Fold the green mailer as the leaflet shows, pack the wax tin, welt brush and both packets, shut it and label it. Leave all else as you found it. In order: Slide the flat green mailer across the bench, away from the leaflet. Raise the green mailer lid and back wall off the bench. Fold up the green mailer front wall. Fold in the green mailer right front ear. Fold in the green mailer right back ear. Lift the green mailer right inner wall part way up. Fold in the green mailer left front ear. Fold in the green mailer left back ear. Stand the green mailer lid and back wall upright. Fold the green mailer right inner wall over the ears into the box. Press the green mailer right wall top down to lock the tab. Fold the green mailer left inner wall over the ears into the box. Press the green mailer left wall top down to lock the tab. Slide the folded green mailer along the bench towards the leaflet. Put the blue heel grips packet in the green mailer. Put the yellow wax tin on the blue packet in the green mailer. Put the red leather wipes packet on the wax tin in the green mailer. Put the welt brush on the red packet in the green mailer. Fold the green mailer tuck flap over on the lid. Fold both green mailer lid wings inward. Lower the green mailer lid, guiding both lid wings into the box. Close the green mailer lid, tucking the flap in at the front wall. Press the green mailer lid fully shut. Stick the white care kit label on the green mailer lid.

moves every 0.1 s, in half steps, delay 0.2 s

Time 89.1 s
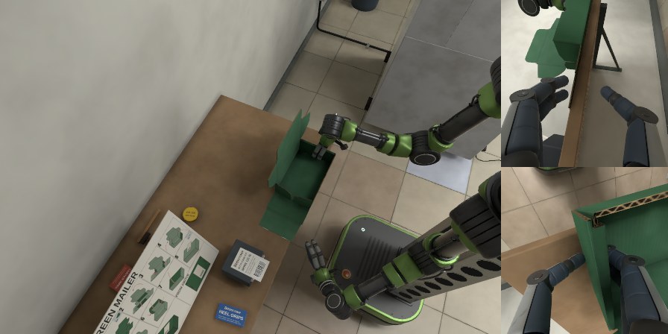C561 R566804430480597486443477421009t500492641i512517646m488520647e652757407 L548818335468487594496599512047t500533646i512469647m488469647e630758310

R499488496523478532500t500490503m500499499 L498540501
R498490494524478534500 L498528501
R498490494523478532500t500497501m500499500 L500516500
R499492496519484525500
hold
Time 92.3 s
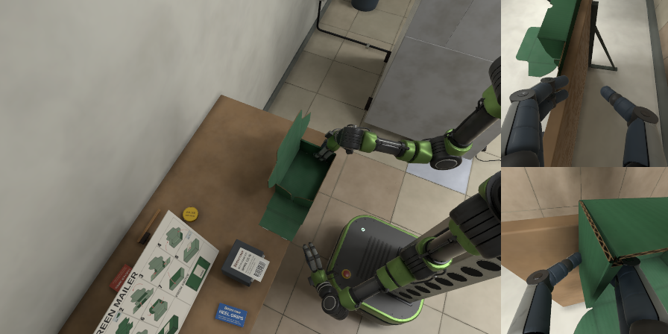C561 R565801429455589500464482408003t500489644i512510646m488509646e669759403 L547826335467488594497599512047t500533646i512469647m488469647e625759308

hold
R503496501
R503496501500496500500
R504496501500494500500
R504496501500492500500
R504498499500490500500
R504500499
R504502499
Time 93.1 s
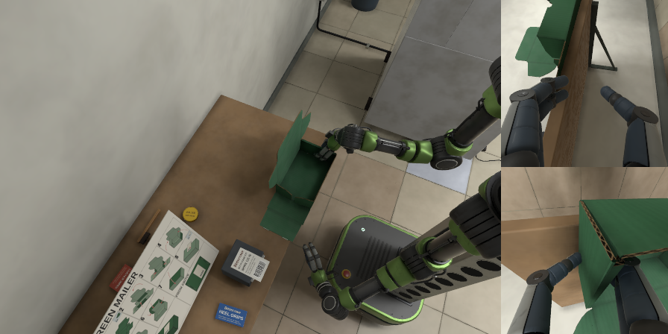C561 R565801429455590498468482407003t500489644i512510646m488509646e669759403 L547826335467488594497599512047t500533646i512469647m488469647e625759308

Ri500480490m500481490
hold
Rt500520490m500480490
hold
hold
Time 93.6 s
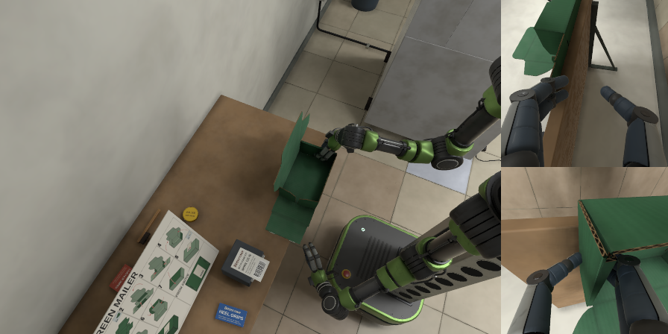C561 R566801429456590498469482406003t500490643i512511646m488510646e670759403 L547826335467488594497599512047t500533646i512469647m488469647e625759308

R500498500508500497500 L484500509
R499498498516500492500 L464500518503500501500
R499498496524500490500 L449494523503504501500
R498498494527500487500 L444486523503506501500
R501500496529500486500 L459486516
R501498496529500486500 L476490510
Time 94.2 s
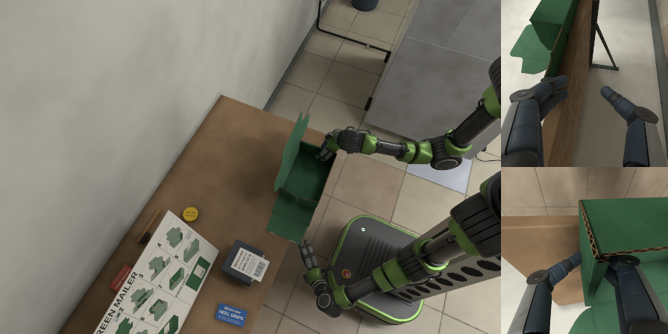C561 R565801429460591507469493405003t500490644i512510646m488509646e668759403 L541826338469487594497599513047t500533646i512469647m488469647e620759305

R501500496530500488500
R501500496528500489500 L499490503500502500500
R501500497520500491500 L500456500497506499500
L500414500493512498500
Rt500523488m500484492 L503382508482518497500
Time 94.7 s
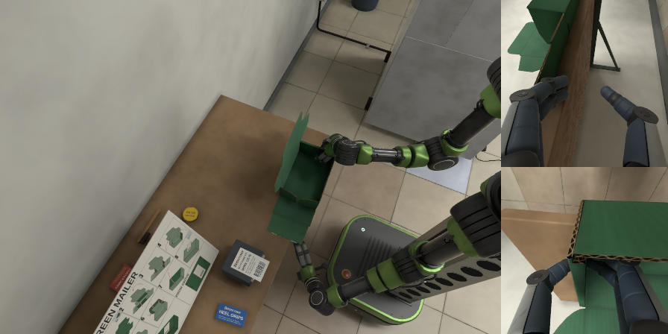C561 R565801429468591524469514406003t500488645i512510646m488507645e664759402 L538823339471487595498599513047t500533646i512469647m488469647e618759305

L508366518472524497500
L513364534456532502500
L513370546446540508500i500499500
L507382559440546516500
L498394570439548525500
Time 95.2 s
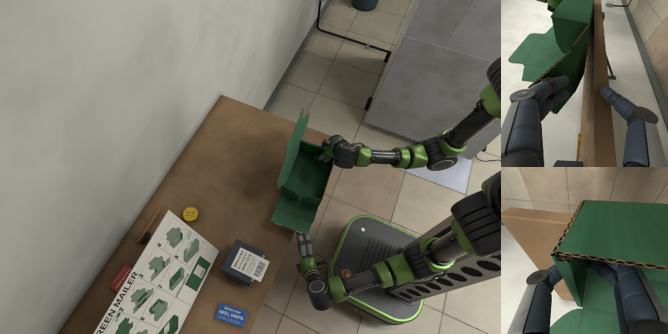C561 R565801429469591526469516406004t500487645i512510645m488506645e663759402 L539800343488508599498600492047t500533646i512469647m488469647e629759307

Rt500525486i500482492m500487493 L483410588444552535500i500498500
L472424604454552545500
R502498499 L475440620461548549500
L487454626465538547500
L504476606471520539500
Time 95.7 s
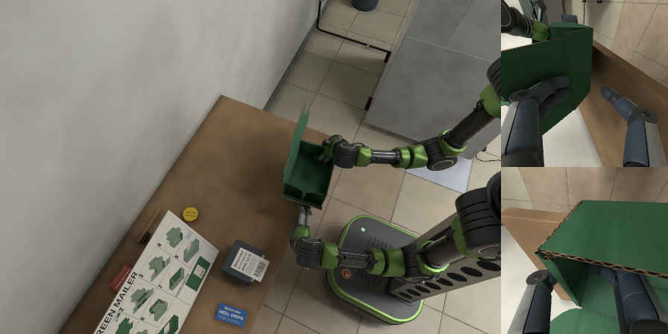C561 R565801428469591526469515406004t500487645i512509645m488506644e663759402 L536783363515547587464585460047t500533646i512469646m488469647e619759305

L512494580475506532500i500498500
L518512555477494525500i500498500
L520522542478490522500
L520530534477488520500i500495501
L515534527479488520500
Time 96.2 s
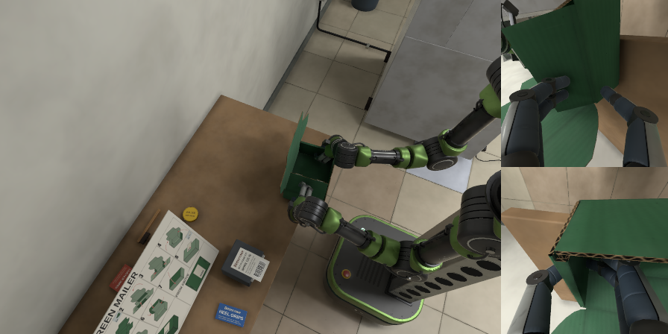C561 R566801429469591526469516406003t500488645i512509645m488507645e663759402 L538783376508563577448569449046t500533646i512471645m488469646e618759306

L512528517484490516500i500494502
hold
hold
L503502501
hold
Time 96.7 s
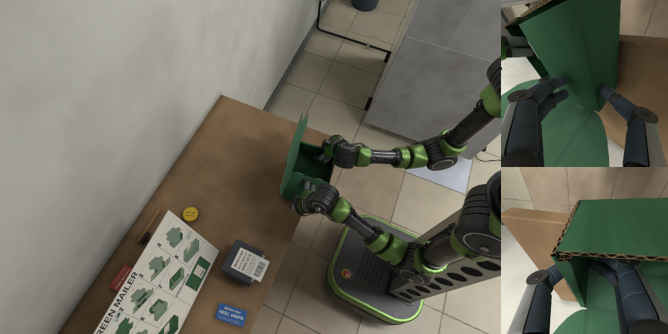C561 R566801429469591526469516406003t500488645i512509645m488507645e663759402 L539788380497571571445558440049t500533646i512466647m488469646e621759305

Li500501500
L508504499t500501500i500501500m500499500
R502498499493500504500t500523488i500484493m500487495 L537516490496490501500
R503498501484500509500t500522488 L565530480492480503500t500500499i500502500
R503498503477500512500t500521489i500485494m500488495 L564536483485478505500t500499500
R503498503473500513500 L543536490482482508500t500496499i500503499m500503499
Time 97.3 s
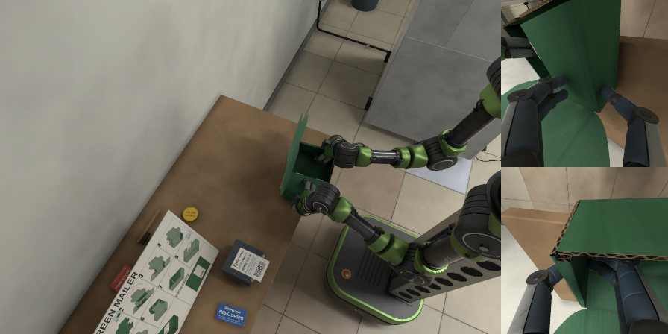C561 R565801429468592524469514406004t500488645i512509645m488508645e664759402 L542789379495571570447558438050t500534646i512465647m488468646e624759302

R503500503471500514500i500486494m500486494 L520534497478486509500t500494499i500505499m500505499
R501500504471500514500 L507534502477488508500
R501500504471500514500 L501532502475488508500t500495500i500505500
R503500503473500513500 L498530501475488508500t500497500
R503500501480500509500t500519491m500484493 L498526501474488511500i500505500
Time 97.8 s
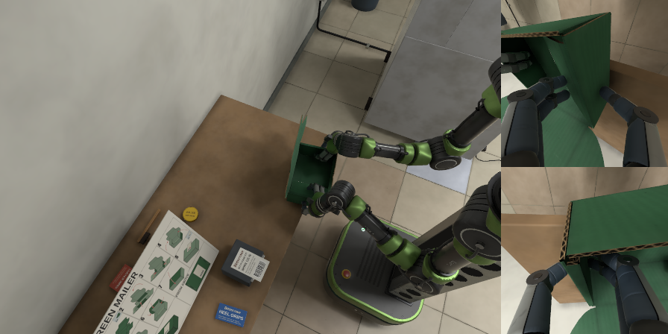C561 R566801429460591507469493405003t500489644i512508646m488510646e668759403 L548796377484579559452546425043t500530644i512467646m488472646e626759299

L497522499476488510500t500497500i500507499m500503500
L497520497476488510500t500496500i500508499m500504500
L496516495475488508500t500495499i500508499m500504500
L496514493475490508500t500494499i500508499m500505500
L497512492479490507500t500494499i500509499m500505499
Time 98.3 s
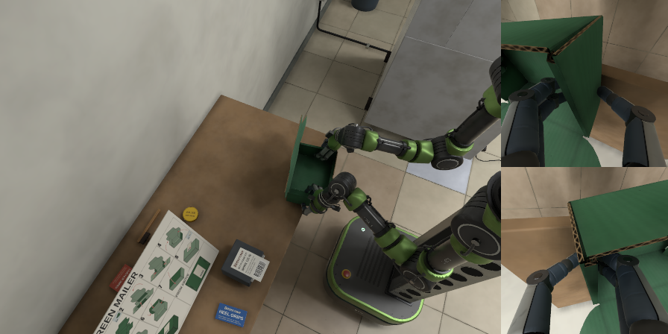C561 R566801429455590497470482406003t500489644i512509646m488511647e670759403 L547800377475586544456530415036t500526645i512471646m488475646e623759301

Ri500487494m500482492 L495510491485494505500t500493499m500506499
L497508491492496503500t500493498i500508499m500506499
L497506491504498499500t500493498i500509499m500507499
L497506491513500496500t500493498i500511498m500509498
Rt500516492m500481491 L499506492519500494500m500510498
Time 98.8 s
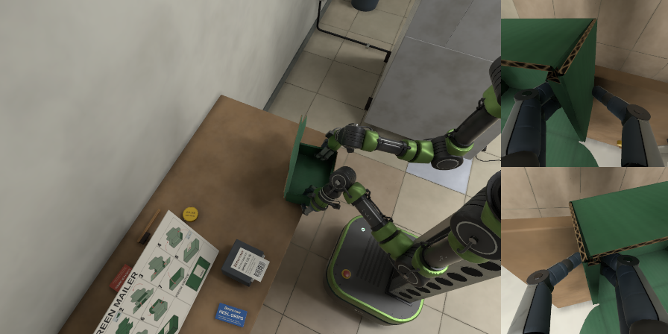C561 R566801429455589497470482406003t500490644i512509646m488511647e670759403 L546802376470589533460520411024t500518643i512475646m488479645e621759304

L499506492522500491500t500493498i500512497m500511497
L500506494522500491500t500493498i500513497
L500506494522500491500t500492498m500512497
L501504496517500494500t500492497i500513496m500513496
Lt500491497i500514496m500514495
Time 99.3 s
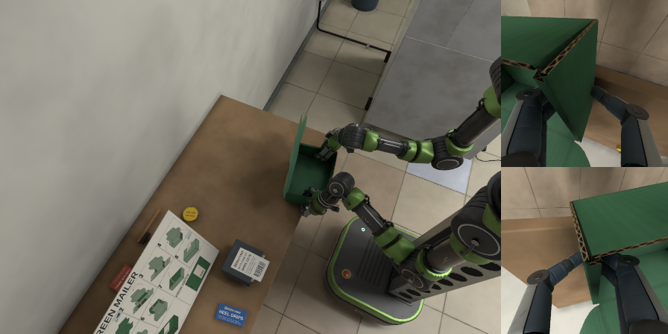C561 R566801429455589497470482406003t500490644i512510646m488511647e670759403 L546802375474585546461534415021t500516643i512477646m488479646e624759300

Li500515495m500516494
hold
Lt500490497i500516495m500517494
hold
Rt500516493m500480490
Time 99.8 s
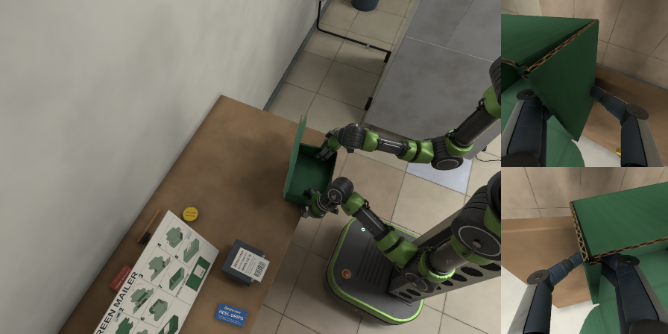C561 R566801429455589497470482406003t500490644i512510646m488511647e670759403 L546803375475583549461538416020t500516642i512477646m488479646e625759300

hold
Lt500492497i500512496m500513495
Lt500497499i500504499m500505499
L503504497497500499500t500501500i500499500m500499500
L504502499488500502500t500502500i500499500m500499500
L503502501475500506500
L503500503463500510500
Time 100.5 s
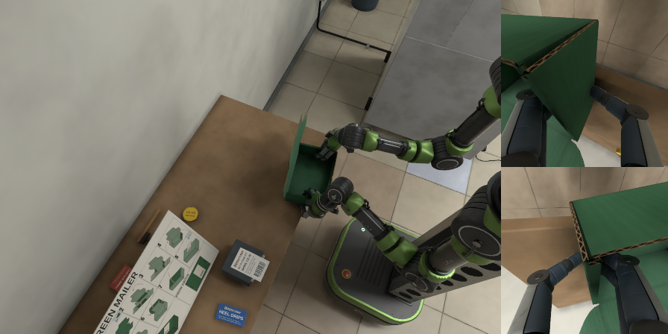C561 R566801429455589497470482406003t500490644i512510646m488511647e670759403 L546803375475584548461537415024t500517642i512474647m488476647e625759300

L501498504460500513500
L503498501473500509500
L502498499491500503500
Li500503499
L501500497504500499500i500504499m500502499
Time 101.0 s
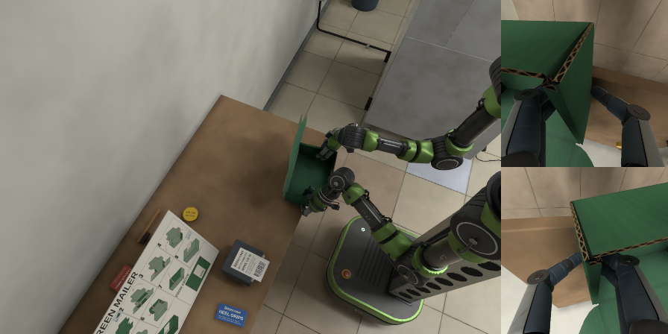C561 R566801429455589497470482406003t500490644i512510646m488511647e670759403 L546803375470590531460518410026t500518642i512473647m488476647e620759304

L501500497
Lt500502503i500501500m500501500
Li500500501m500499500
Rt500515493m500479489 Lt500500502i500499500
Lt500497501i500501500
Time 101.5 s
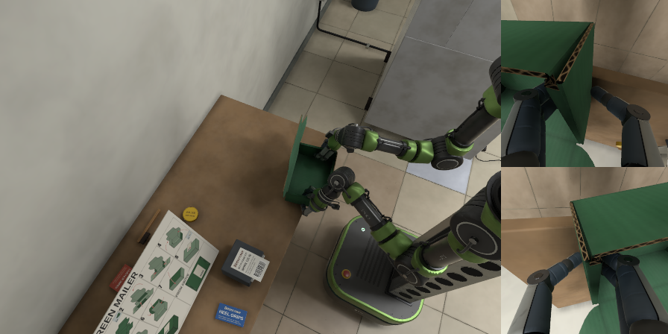C561 R566801429455590497470482406003t500490644i512510646m488511647e670759403 L546803375471590532460519410028t500519645i512472647m488476646e621759304

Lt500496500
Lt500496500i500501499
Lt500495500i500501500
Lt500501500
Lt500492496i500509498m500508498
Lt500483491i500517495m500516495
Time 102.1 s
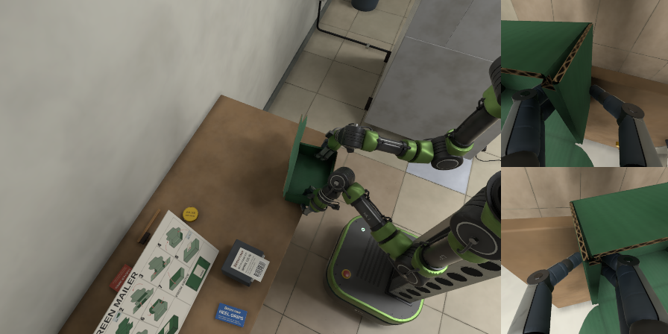C561 R566801429456590497470482406003t500490644i512509646m488511647e670759403 L546803375471590532460519410024t500515645i512472647m488475646e621759304

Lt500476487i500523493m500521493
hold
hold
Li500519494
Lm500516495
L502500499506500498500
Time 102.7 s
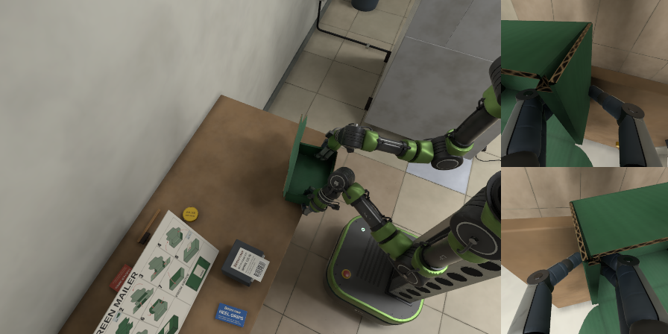C561 R566801429456590497470482406003t500489644i512509646m488511647e670759403 L546803375471590532460519410016t500512643i512478646m488480645e621759304

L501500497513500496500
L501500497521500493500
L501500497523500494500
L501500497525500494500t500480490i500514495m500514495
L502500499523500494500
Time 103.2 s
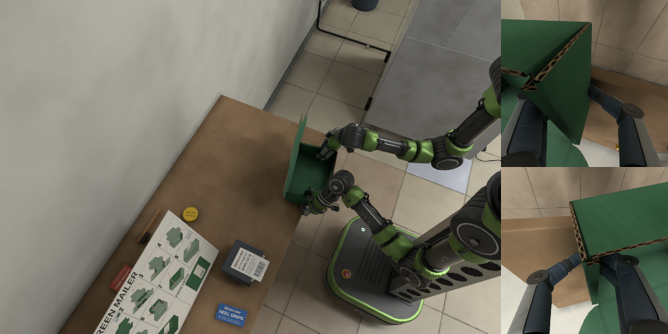C561 R566801429456590497469482406003t500489644i512509646m488510646e670759403 L546803375474587542461530413012t500510643i512480645m488482645e623759302

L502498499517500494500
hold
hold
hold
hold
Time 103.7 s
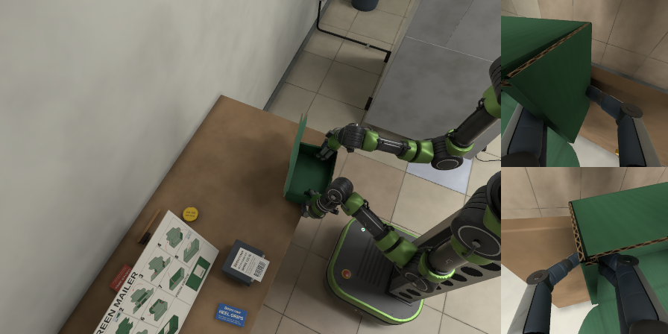C561 R566801429456590497469482406003t500489644i512509646m488510646e670759403 L546803374476584548462538416010t500509642i512482645m488482645e625759300

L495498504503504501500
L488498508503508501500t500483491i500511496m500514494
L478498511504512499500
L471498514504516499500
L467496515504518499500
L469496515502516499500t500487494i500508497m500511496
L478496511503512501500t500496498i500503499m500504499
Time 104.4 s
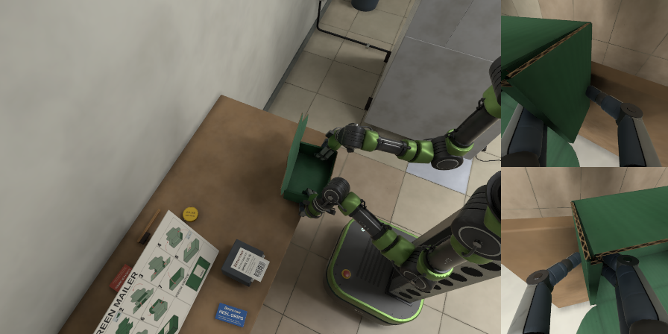C561 R566801429456590498469482407003t500489644i512509646m488510646e670759403 L542803376479584550456538418010t500509642i512482645m488482645e623759302

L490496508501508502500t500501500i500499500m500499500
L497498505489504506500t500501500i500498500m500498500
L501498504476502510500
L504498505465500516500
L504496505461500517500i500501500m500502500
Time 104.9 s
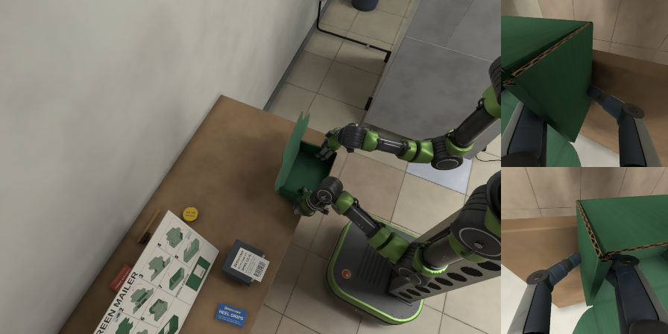C561 R566801429456590498469482407003t500489644i512510646m488509646e670759403 L539803377481585549451535420014t500512643i512481645m488481645e620759305

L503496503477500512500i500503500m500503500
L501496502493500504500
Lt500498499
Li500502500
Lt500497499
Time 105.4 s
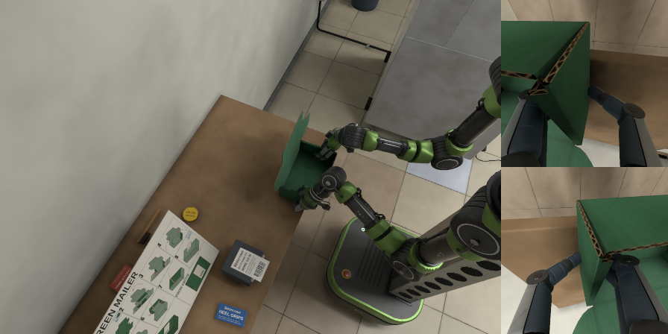C561 R566801429456590497469482407003t500489644i512510646m488509646e670759403 L539803378474590535449518416013t500513643i512482645m488483645e618759307

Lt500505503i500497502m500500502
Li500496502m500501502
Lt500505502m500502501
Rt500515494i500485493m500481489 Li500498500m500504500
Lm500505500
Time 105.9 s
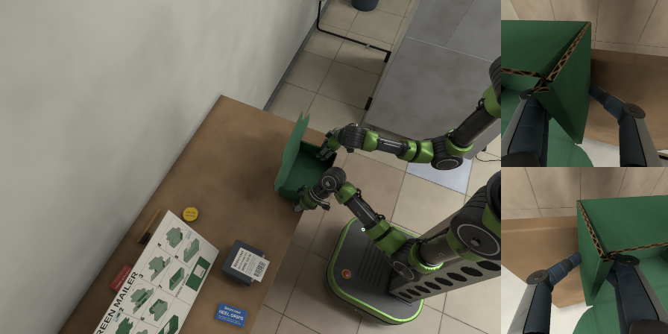C561 R566801429456590497469482407003t500489644i512510646m488509646e670759403 L539803378475590536449519416018t500517645i512479647m488483647e618759307

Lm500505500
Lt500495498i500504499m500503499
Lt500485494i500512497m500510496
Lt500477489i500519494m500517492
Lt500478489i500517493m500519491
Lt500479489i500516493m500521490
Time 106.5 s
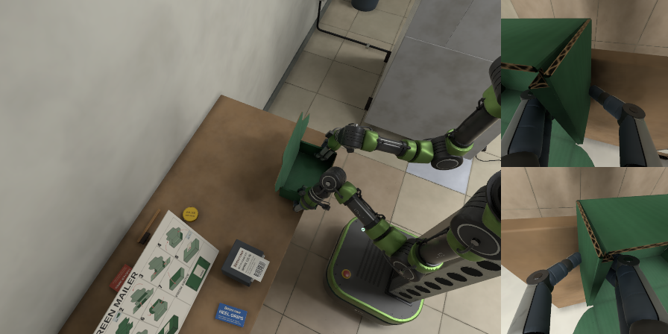C561 R566801429456590497469482407003t500489644i512510646m488509646e670759403 L539803378475590536448519416009t500512643i512485645m488487646e618759307

Li500511495m500517492
Li500511496
hold
Lt500482491
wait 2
Rt500508497i500492497m500490495
Rt500501500i500499500m500499500
Rt500498500i500501500m500501500
Rt500497500i500503500m500503500
Rt500497500i500504500m500504500
Rt500492500i500510500m500509500
